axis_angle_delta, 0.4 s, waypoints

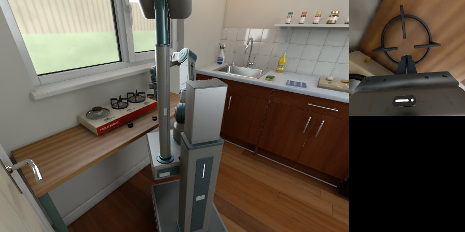R 646 72 61, 9 -1 -100, -16 -99 -1, 6. Base. Camera -701 273 605, 85 -23 -48, -26 -97 0

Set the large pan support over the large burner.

position: -0.9 1.0 10.9; rotation: 0.61 -0.79 0.06 0.2; gripper: 0.1
